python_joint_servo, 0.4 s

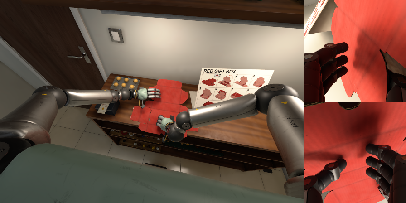R joints 78 18 -124 115 -39 -62 83, 454 -7 27, 59 20 -78, -1 97 24, 31, tips 0 -24 143, 23 26 146, 0 25 146, -23 25 146. L joints 58 42 -103 77 11 25 37, 627 75 67, 40 -86 -31, 29 44 -85, 26, tips 0 23 145, 23 -20 147, 0 -20 147, -23 -20 147. Torso joints 841. Base. Head 11 55. Camera 124 14 707, 56 11 -82, 19 -98 0
right.servo_j([1.361, 0.315, -2.164, 2.011, -0.681, -1.077, 1.447])
right.gripper.move(0.031)
right.move_thumb(0.000, -0.024, 0.143)
right.move_index(0.023, 0.026, 0.146)
right.move_middle(0.000, 0.025, 0.146)
right.move_ring(-0.023, 0.025, 0.146)
left.servo_j([1.018, 0.741, -1.799, 1.339, 0.191, 0.442, 0.640])
left.gripper.move(0.026)
left.move_thumb(0.000, 0.023, 0.145)
left.move_index(0.023, -0.020, 0.147)
left.move_middle(0.000, -0.020, 0.147)
left.move_ring(-0.023, -0.020, 0.147)
torso.move(0.841)
base.move(0.000, 0.000, 0.000)
head.move(0.191, 0.959)

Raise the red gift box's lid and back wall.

right.servo_j([1.365, 0.308, -2.194, 1.995, -0.620, -1.061, 1.416])
right.gripper.move(0.038)
right.move_thumb(0.000, -0.030, 0.146)
right.move_index(0.023, 0.026, 0.147)
right.move_middle(0.000, 0.026, 0.147)
right.move_ring(-0.023, 0.026, 0.147)
left.servo_j([1.029, 0.739, -1.806, 1.336, 0.192, 0.452, 0.616])
left.gripper.move(0.023)
left.move_thumb(0.000, 0.021, 0.145)
torso.move(0.840)
head.move(0.189, 0.957)
